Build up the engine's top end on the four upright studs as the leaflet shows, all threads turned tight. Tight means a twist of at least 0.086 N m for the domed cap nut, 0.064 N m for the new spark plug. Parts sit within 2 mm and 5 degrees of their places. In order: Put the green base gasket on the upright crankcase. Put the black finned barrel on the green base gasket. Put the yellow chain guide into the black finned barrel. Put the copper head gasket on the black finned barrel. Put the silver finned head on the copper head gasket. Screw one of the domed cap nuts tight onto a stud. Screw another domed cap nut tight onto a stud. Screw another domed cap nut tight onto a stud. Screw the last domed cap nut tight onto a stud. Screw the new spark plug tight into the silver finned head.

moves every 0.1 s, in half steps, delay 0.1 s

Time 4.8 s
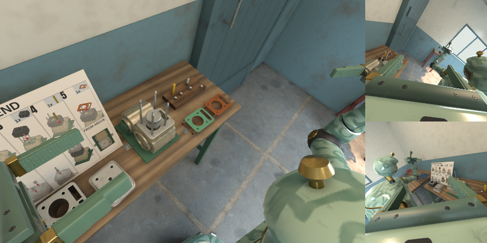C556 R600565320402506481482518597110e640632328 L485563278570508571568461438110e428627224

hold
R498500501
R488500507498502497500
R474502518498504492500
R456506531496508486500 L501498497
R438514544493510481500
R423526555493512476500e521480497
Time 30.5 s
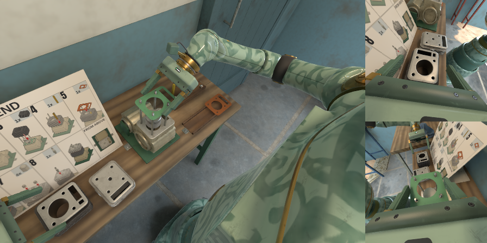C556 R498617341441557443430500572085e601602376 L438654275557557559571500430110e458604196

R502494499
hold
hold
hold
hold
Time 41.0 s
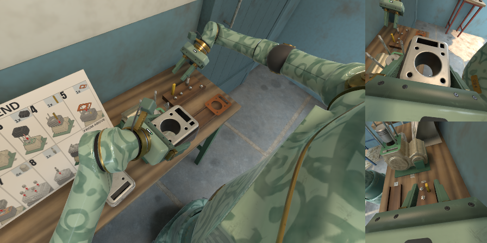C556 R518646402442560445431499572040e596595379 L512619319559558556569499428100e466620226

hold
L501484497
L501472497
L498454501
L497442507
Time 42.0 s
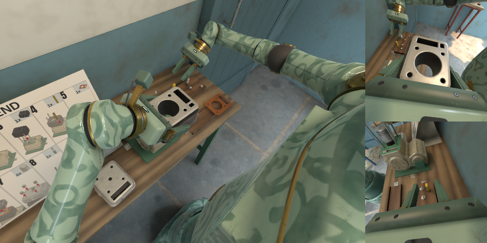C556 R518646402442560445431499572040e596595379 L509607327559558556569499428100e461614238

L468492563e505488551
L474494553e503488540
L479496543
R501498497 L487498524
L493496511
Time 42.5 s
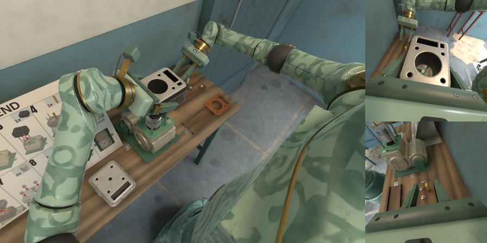C556 R518646402442560445431499572040e596595380 L502607342559557557569499428100e461611249

L498496501502500499500
hold
hold
hold
hold
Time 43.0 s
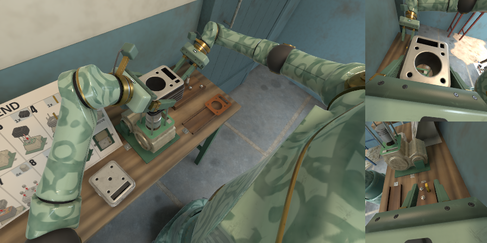C556 R518646402442560445431499572040e596595379 L501607344559557557569500428100e462611250

L499496498
L498500497
L498502497
L501504497
L501504497
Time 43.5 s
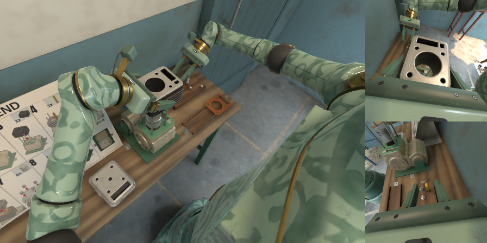C556 R518646402442560445431499572040e596595379 L500609344559557557569500428100e462611250

L501504497
L501504497
L501504497
L501504497
L501504497
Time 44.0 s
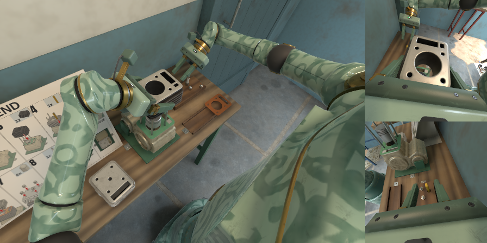C556 R518646402442560445431499572040e596595379 L500611344559557557569500428100e462612249

L501504497
L501504497
L499494498
hold
hold
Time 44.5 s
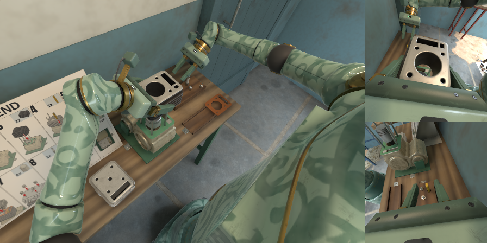C556 R518646402442560445431499572040e596595379 L500613344559558557569501428100e462612248

hold
hold
L501492497
hold
L498494497
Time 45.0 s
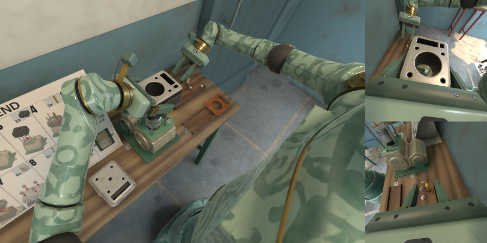C556 R518646402442560445431499572040e596595379 L500613344559557557570499428100e463612248

L495494496502498499500
L499494494
L501494495
L505494497
L506494499
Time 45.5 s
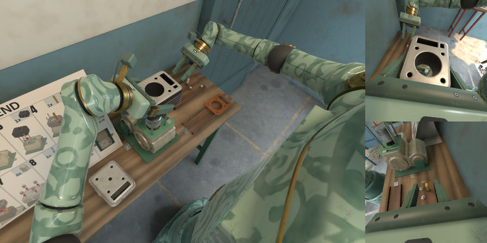C556 R518646402442560445431499572040e596595379 L500613344559557558570500429100e463613248

L504492500
L503492501
L500492500501502497500
L501492497
L499492494502500499500
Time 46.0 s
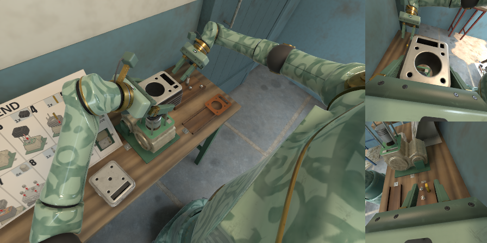C556 R518646402442560445431499572040e596595379 L500613344559557557570499428100e463612248

L499494491
L502494492
hold
hold
L502494496
